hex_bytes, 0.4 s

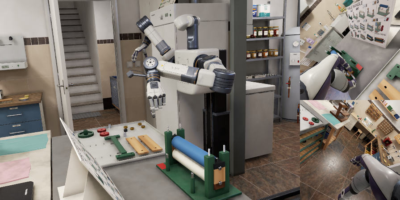R -82 122 2203, 0 100 0, -93 0 -36, 96, tips 15 -12 123, 21 106 124, 4 106 125, -13 107 122, -28 104 102. L -4 293 1122, 0 100 0, -8 0 100, 15, tips 15 -25 124, 15 -67 125, 6 -43 73, -10 -40 65, -21 -39 59. Base. Camera 501, -1 20 98, 100 6 0

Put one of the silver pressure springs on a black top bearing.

800800800800800800000800800800800800800800800800800800800800800800A6FD7590F7F880892DD1F8077F47F6800800800800800800800800800800800800800800800
